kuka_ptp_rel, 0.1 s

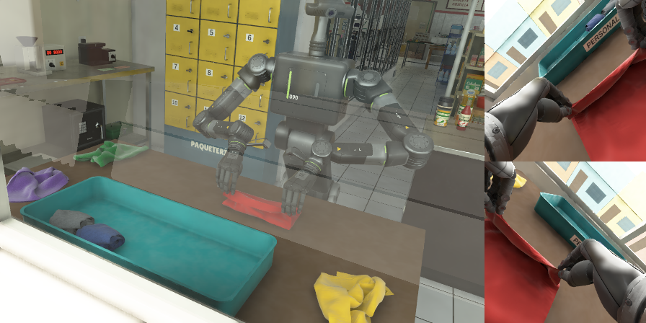R joints 31 31 -53 113 8 -68 48, 478 -78 865, 23 6 -97, 94 24 24, 0, tips 15 38 125, 22 49 125, 2 49 125, -13 47 122, -28 48 109. L joints 54 45 -82 115 10 -62 74, 475 126 860, 24 -5 -97, -95 18 -24, 0, tips 14 -42 125, 21 -53 126, 2 -50 125, -13 -47 121, -28 -49 110. Torso joints 331. Base. Camera 1541 459 1463, -84 -40 -38, -46 88 9

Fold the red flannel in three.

R: PTP_REL {A1 -1.10, A2 0.44, A3 -0.09, A4 1.14, A5 -1.25, A6 0.20, A7 0.56}
L: PTP_REL {A1 -1.05, A2 0.48, A3 0.00, A4 0.96, A5 -2.05, A6 0.02, A7 0.96}
L: GRIP(0.5)
